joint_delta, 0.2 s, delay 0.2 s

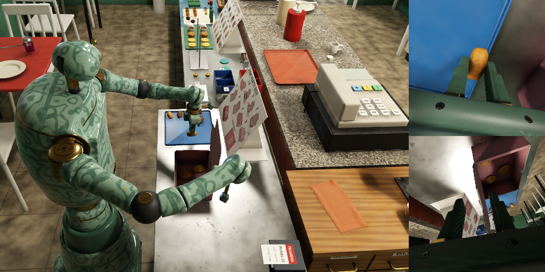R joints 94 43 -82 71 149 -99 -28, 566 -205 1064, -7 57 -82, -99 4 11, 35. L joints 50 36 -41 93 107 -136 -89, 490 265 890, -6 -1 -100, 8 -100 1, 23. Torso joints 340. Base. Camera 384 -1093 2045, 9 75 -66, 99 -10 3

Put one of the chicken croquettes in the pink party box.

R500500500500500500500500 L522501478511529489542498 B500500500
